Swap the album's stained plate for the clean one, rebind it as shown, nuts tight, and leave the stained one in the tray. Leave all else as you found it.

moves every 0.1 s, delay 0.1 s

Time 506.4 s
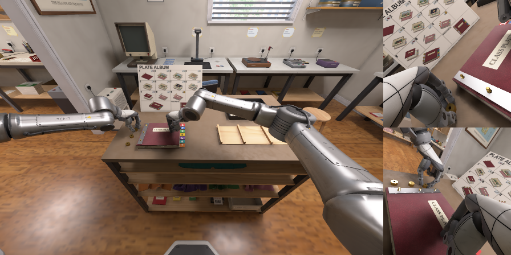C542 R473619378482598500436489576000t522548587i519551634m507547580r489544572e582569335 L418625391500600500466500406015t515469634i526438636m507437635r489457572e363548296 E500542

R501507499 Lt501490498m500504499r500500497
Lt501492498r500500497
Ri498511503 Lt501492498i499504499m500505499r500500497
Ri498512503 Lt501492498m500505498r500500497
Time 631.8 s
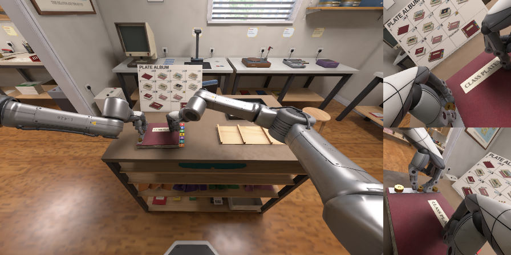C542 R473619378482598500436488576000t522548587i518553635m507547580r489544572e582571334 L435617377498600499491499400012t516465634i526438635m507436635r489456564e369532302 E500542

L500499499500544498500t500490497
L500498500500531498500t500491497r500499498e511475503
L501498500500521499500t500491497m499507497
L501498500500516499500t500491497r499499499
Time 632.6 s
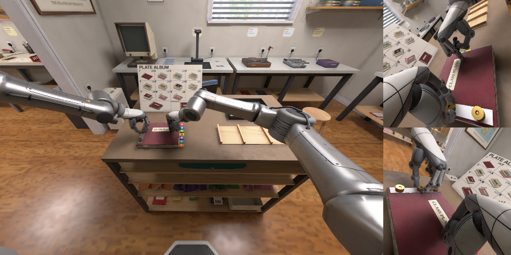C542 R473619378481598500436488576000t522548587i518554635m507547580r489544572e582571334 L434617377500600501423500436012t516465634i526437635m506437635r488454560e376514302 E500542

L500499498500523500500t500490497i499506498e487534501
L501499499499527500500t500490497
Ri498513502 L501498499499532500500t500491497
L501498499499536500500t500491497e508528518
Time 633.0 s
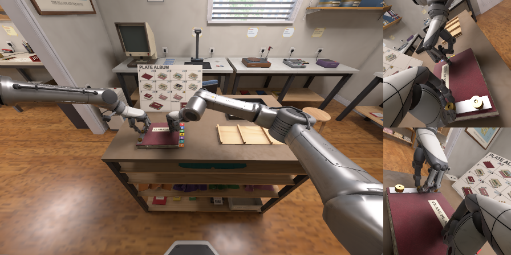C542 R473619378482598500436488576000t522548587i518554635m507547580r489544572e582571334 L434617377500600500406500467012t516465634i526438635m506437635r488454560e371526302 E500542

L501499499500543500500t500490497
L501499499500551501500t500490498
L501499499500557501500t500490497e538523539
L501499500499559501500t500490497
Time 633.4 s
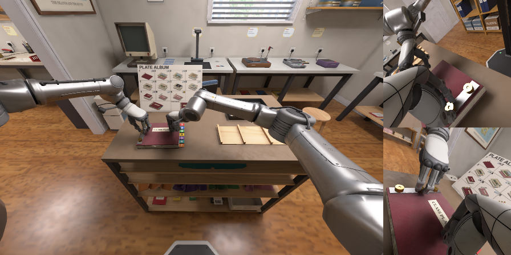C542 R473619378482598500436488576000t522548587i518554635m507547580r489544572e582571334 L434617377500600501405500531012t516466634i526438635m506437635r488454560e376538311 E500542

L501499500499560501500t500490497e549513536
L501500499500560502500t500489497e549506533
L501500499500560502500t500489497i498504499m500504498
L501500500500560502500t500490497e537504519
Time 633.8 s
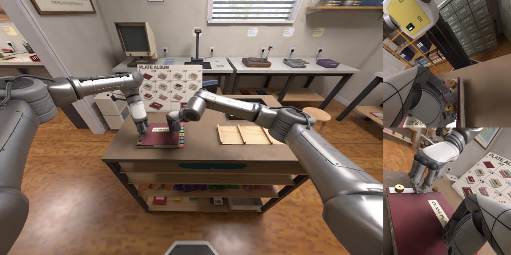C542 R473619378482598500436488576000t522548587i518554635m507547580r489544572e582571334 L434617376502600501451500587012t516466634i526439635m506438635r488454560e393542324 E500542

L501500500500545502500t500489497
L502499500500522502500t500489497e511509505
L501500499501506502500t499489497i499505498e502515503
L501500499t500494498i499503499m500502499e500515502
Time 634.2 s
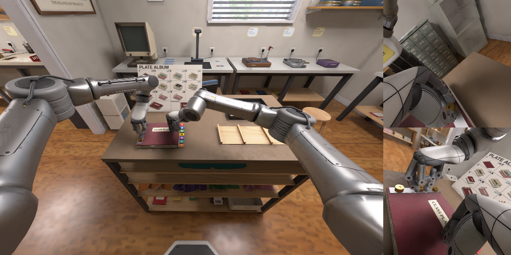C542 R473619378482598500436488576000t522548587i518554635m507547580r489544572e582571334 L434617376501600499512500599012t516466634i525438635m506438635r488454560e401544329 E500542

L501499500501498501500t500499500i500501500m500501500e501509501
L502499500501486501500t500501500i500499500m500499500
L501498500501464501500i500499500m500499500
L500499500500447501500t500501500m500498500e479499488
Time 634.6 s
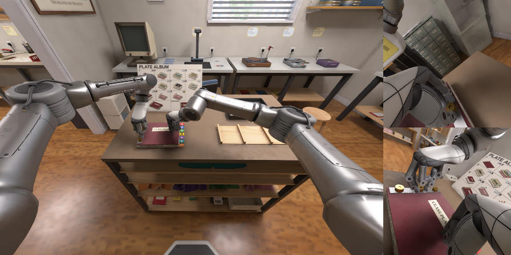C542 R473618378481598500436488576000t522548587i518554635m507547580r489544572e582570334 L435616376500600500498500600015t516468634i526436636m506437635r488454560e400547328 E500542

L499499500500439500500i499500500m500498500
L499499500500438500500t499504500i500496500m500495500e461495475
L498500499500438499500t499508500i500489500m500490500r500502505
L499499500501439499500t499509499m500490500r501503507e457487465
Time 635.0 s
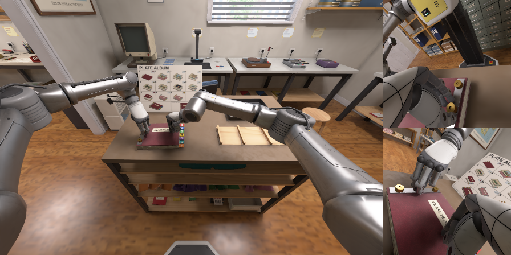C542 R473619378481598500436488576000t522548587i518554635m507547580r489544572e582571334 L435617377499600500424499565021t515470634i525434636m506433635r488454560e387546321 E500542

L499498500501442499500t499504500r501503507
L500498499501447499500t500499500r501501506e469481467
L500500499501455499500r500500504
L500500500501462499500r500499503e486479479
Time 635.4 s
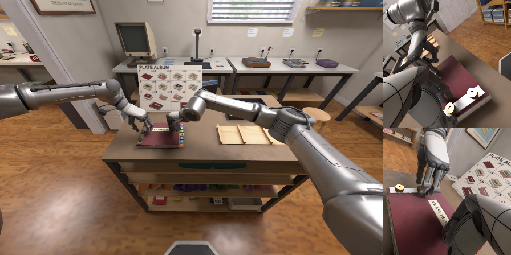C542 R473619378482598500436488576000t522548587i518554635m507547580r489544572e582571334 L435616377499600499400499491035t514476634i525425636m506425635r490457569e372540307 E500542

Ri498512502 L500500500501467499500
L500499500502470499500r500500501
L500499499502471500500
L501500498501471500500
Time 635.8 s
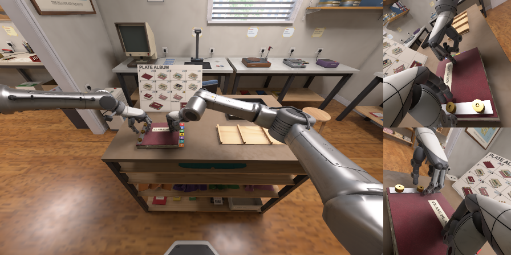C542 R473619378482598500436488576000t522548587i518554635m507547580r489544572e582571334 L434616377500600499415499447033t514474634i525425636m506425635r489456571e368531300 E500542

L502500498500471500500e492507492
L502500498501469499500
L500501499501463500500
L501500499502457500500
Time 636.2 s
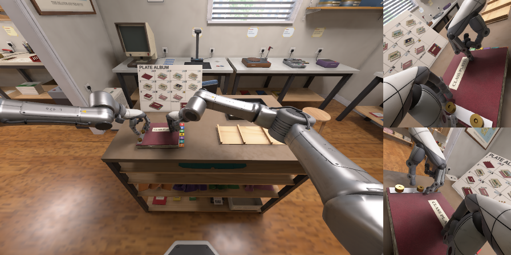C542 R473619378482598500436488576000t522548587i518554635m507547580r489544572e582571334 L434616377500600499446499416033t514474634i525425636m506425635r489457571e365532296 E500542

Ri498512502 L503500500502450500500
L503500500501446500500t500498500i500503500m500502500e517516525
L502500500501442500500t501495500i500506500m500505500
L502500500500440501500i500506500
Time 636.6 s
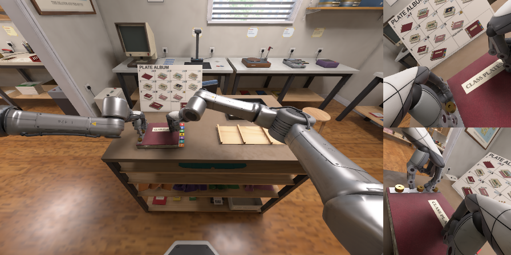C542 R473619378482598500436488576000t522548587i518554635m507547580r489544572e582571335 L434616377501600499515499401031t515474634i526426636m506426635r489457571e366540300 E500542

L502500500500439501500t501496500i500506500m500505500e541509543
L502500500500439502500t501496500i500506500m500505500
L502501499499439502500i500506500m500505500e548505539
L502501499498445502500t501496500i500506499m500505500e545491532
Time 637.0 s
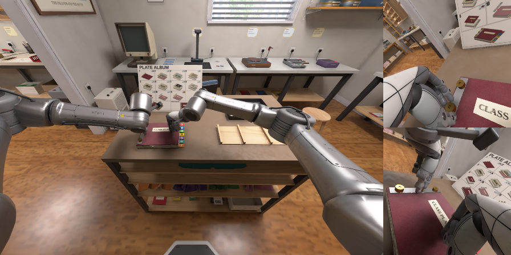C542 R473619378482598500436488576000t522548587i518554635m507547580r489544572e582571334 L434617377502600501586499448019t515468634i526434636m506432635r489457571e380545315 E500542

Ri498511502 L502499499499465502500t501496500i500501499m500505500e533485521
Lt501496500m501500500
Lt500499500i499502500m500501500
Lt500496499i499506499m500503498r500500499
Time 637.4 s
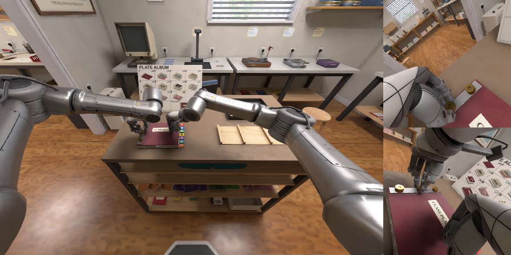C542 R473619378481598500436488576000t522548587i518554635m507547580r489544572e582571334 L434617376501600501599499488014t516465634i526434635m507434636r489457571e391541323 E500542

L500500500500506501500t500492497i499508498m500506497r500500497
L500500500500526500500t501489497i498509497m500506497
L500499500500547500500t501490497r500500497
L500498499500558500500t501490497i498507498r500500497e463491471
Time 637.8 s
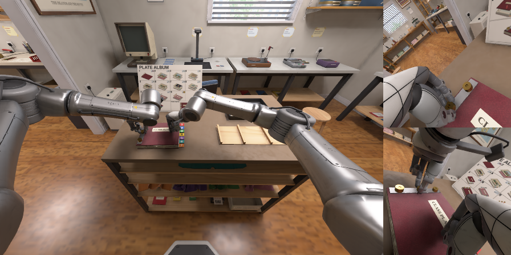C542 R473619378481598500436488576000t522548587i518554635m507547580r489544572e582571334 L434617377500600500593500464012t516464634i526436636m507436635r489457569e389541322 E500542

L500499499500560500500t501490497r500500497
L501499499500560499500t501490497r500500497
L501499499501560499500t500490497r500499497e463495461
L501499499501560498500t500490497r500499497
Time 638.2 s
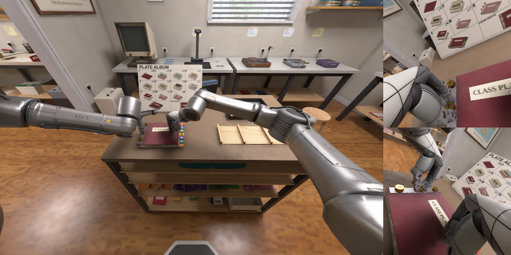C542 R473618378481598500436488576000t522548587i518554635m507547580r489544572e582571334 L434617377499600499535499406012t516464634i526436636m507436635r489457565e374538308 E500542

L501498499500558499500t500490497r500499497
L501499499500553499500t500490497e490484482
L501499499500547498500t500491497r500499498
L502498499500538498500t500491497
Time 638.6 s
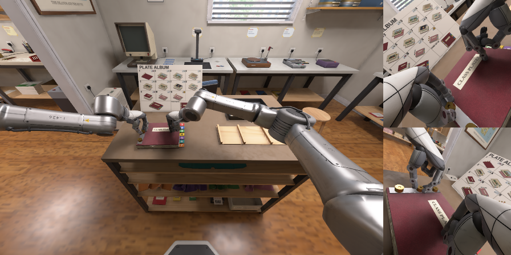C542 R473619378482598500436488576000t522548587i518554635m507547580r489544572e582571334 L434617377498600500458499409012t516464634i525436636m507436635r489455562e366533297 E500542

L501498500500530499500t500491497m500505498r500498499
Ri498512502 L500498500500527499500t500490497e514482511
L501498500500527500500t500490497
L501498499500528500500t500490497
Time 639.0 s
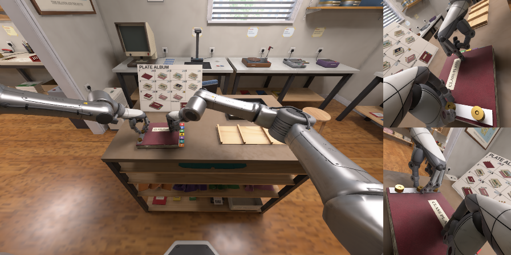C542 R473619378481598500436488576000t522548587i518554635m507547580r489544572e582571334 L434617377500600500423500437012t516464634i526436636m507436635r489453560e369523299 E500542

L501498499500529500500t500490497
L502498499500531500500t500490497
L502498499499535500500t500490497
L502498499499541500500t500490497e518524526
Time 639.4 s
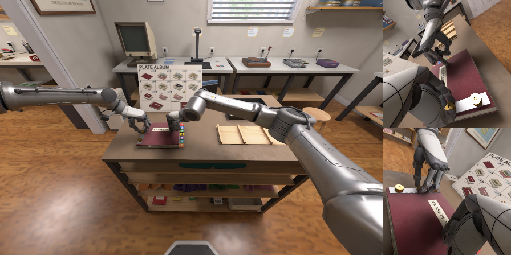C542 R473619378482598500436488576000t522548587i518554635m507547580r489544572e582571334 L434617377500600501403500475012t516465634i525437636m507436635r489453560e370532302 E500542

L502498499500549501500t500490497i499506498m500504499
L502499499500556501500t500490497e537522539
L501499499499559501500t500489497
L501499500499560501500t500489497e549514538
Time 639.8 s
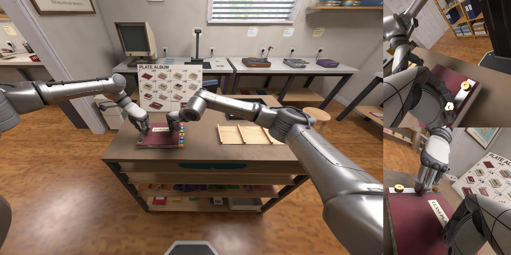C542 R473619378482598500436488576000t522548587i518554635m507547580r489544572e582571334 L435617376501600501410500545012t516466634i525437636m507437635r489453560e378541313 E500542

L501499499500560502500t500489497e550505535
L501499499500561502500t500488497
L501499500500561503500t500489497m500502499e540503521
Ri498512502 L501499500500551503500t500493498i500503499m500501499e531497515
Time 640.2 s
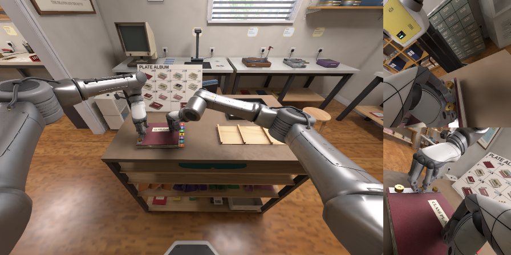C542 R473618378482598500436488576000t522548587i518554635m507547580r489544572e582570334 L434617376502600500475500597012t516466634i526438635m507437635r489453560e395544325 E500542

L501498500500527502500t500499500i500501500m500501500
Ri498513502 L501498499500499502500t500501500i499500500m500499500
L500498499500470502500i499499500e495499498
L500499500500451501500t500501500m500498500
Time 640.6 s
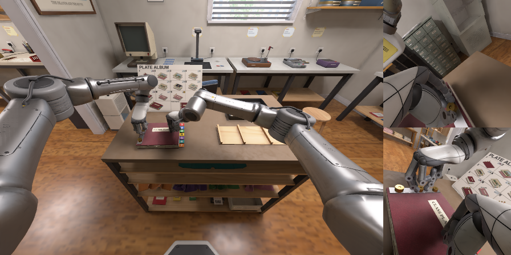C542 R473619378481598500436488576000t522548587i518554635m507547580r489544572e582571334 L434617376501600500506500600014t516467634i526437636m507437635r489453560e401544329 E500542

L499499501500444501500i500499499m500498500e473498484
L498499500500442500500t500503499i500496499m500496500e465493478
Ri498512502 L498499500500442500500t499507499i500490500m500491500r500502504
L498499500501442500500t499509499i500489500m500490500r500503507e459487468
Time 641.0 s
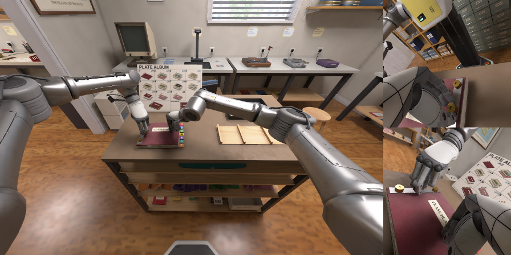C542 R473619378481598500436488576000t522548587i518554635m507547580r489544572e582571334 L435616376500600500429500571020t515470634i525434635m507433635r489453560e391542323 E500542

L499500499501443500500t499505500r500503507
L499499499501446499500t500501500i500497500r500501506e468480468
Ri498511502 L499499499501453498500t500498500r500500504
L500499500501460499500r500500503
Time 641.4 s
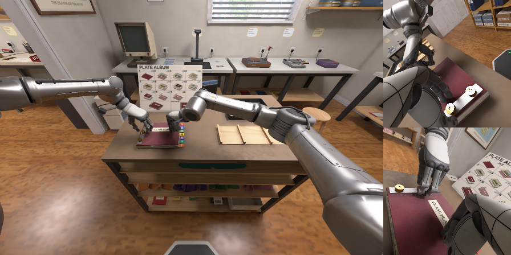C542 R473619378482598500436488576000t522548587i518554635m507547580r489544572e582571334 L435616377499600500400499501036t514476634i525424635m507424635r489457569e376535310 E500542

L500500500501466500500e493478485
L500500500501470500500
L500500499501473500500e507469495
L501500499501476499500
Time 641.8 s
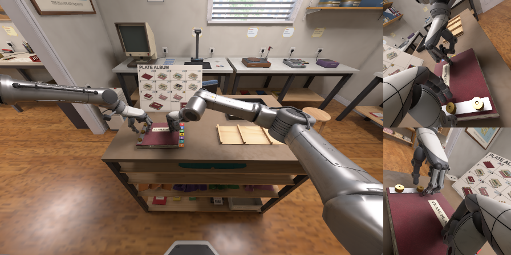C542 R473619378482598500436488576000t522548587i518554635m507547580r489544572e582571334 L434616377499600499411499455034t514475634i525424635m507424635r489457571e372525302 E500542

L501499500501481500500
L501500499501486500500e522470506
L502500497500488500500e497501497
L501500497500488500500e475528488
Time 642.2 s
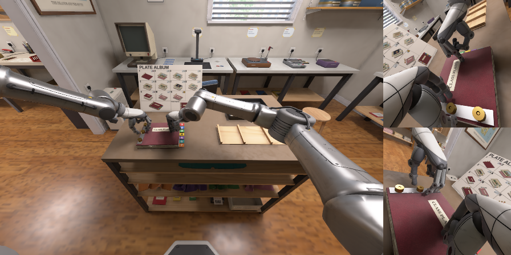C542 R473619378481598500436488576000t522548587i518554635m507547580r489544572e582571334 L435616377500600500425500434034t514475634i525424635m507424635r489457571e378511303 E500542

L498500499501482500500e467545485
L498500500501473500500
Ri498511502 L499500500501464500500
L501499501501458500500
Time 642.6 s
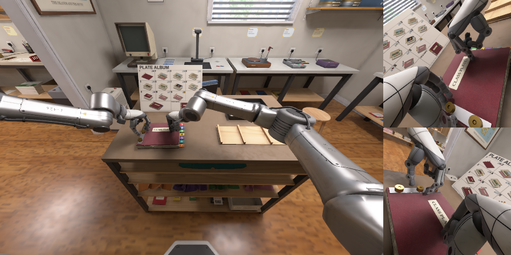C542 R473619378482598500436488576000t522548587i518554635m507547580r489544572e582571334 L435617376499600499449499414034t514475634i525424635m507424635r489457571e368525298 E500542

L501499501501452500500t500498501i500503500m500503500
L501500500501447500500t500497501i500505500m500505500
L502501499501444500500t501496500e526510533
L502502499500443501500t501495500i500505500m500505500
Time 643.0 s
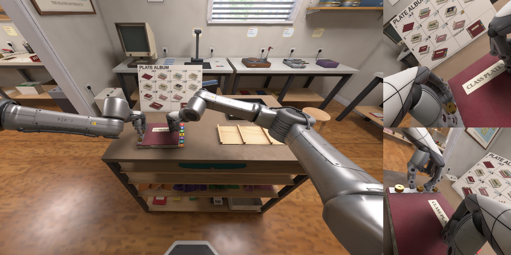C542 R473619378482598500436488576000t522548587i518554635m507547580r489544572e582571334 L434616377501600500517500401029t515473634i525428635m507428635r489457571e368535301 E500542

L501501500499443501500t501495500i500505500m500505500e540504540
L501501499499443501500i500505500m500505500
L502500499499455502500t501496500i500505500m500505500
L502501498498477502500t501495500i500505500m500505500
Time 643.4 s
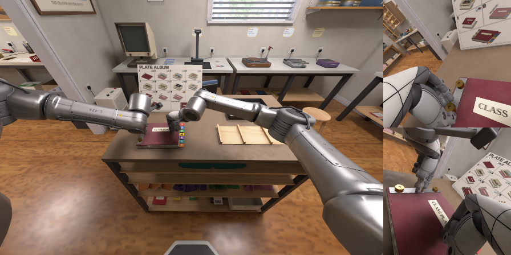C542 R473619378481598500436488576000t522548587i518554635m507547580r489544572e582571334 L434617377502600502583499444018t516468634i525433635m507433635r489457571e381537315 E500542

L500501498498493502500t501495500i500505500m500502500
L500500498t500499499i500501499
Lt500495498i499503498m500503498
L500501499500513500500t501491497i499505498m500505497r500500497e494497495
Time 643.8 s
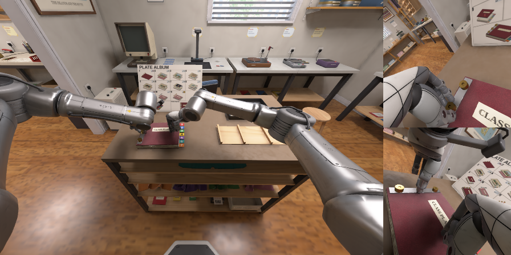C542 R473619378482598500436488576000t523548587i518554635m507547580r489544572e582571334 L434617377500600500589500454015t516466634i526435636m507434636r489457571e386538319 E500542

L500500500500535500500t501489497i499507498m499506497
L500499499500552500500t501489497r500500497
L500499499500559500500t501490497r500500497e462497464
L500499499500560499500t501490497r500500497
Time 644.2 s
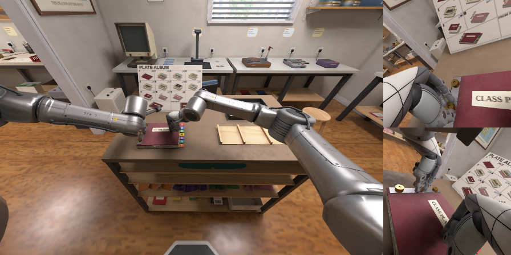C542 R473619378481598500436488576000t522548587i518554635m507547580r489544572e582571334 L434617377499600500554500416012t516464634i526436635m506436635r489457568e378537313 E500542

L500499499500560499500t500490497r500500497e470492464
L500498499501557499500t500491497r500499497
L501498499501553498500t500491497r500499497
L501498500500545498500t500491497r500499497e501478494
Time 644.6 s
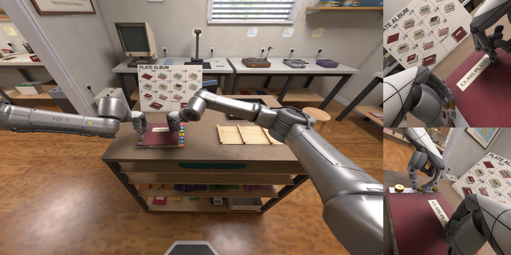C542 R473619378482598500436488576000t522548587i518554635m507547580r489544572e582571334 L434617377499600500475499403011t516464634i526436635m506436635r489456564e367533299 E500542

L501498500500537499500t500491497
Ri498511502 L501498500500531499500t500491497m501505498r500499498
L500498501500527499500t500491497e518477512
L501498501501524500500t500491497r499498499e507500508
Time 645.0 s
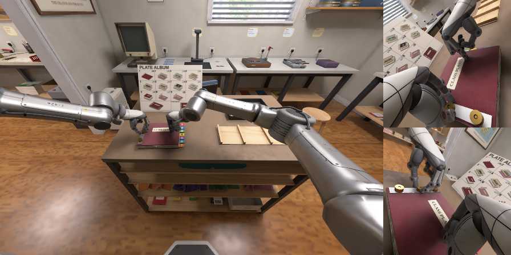C542 R473619378482598500436488576000t522548587i518554635m507547580r489544572e582571334 L434617377500600500430500429012t516464633i526437635m506436635r489455561e370523298 E500542

L501498500500524501500t500490498
L501498499500526501500t500490498m500504499
L502498499499529500500t500490498
L502498499499533500500t500490497i498505498
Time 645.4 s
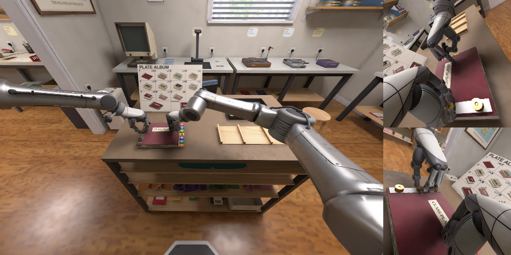C542 R473618378482598500436488576000t522548587i518554635m507547580r489544572e582571334 L434617377500600501409500458012t516464634i526437635m507436635r489453560e370526301 E500542

L502498499499538500500t500490497
L502499499499545500500t500490497e521527529
L501499499499552500500t500490497
L501499499499557501500t500490497e540522540
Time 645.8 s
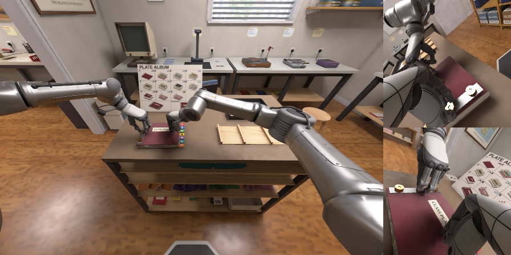C542 R473619378482598500436488576000t522548587i518554635m507547580r489544572e582571334 L434617377500600501400500505012t516465634i525437635m507437635r488453560e373537307 E500542

L501500499499559501500t500489497
L502500499499560501500t500490497e549513536
L501500499499560502500t500489497e549507532
L501500498500560502500t500489497m500502499e544502527
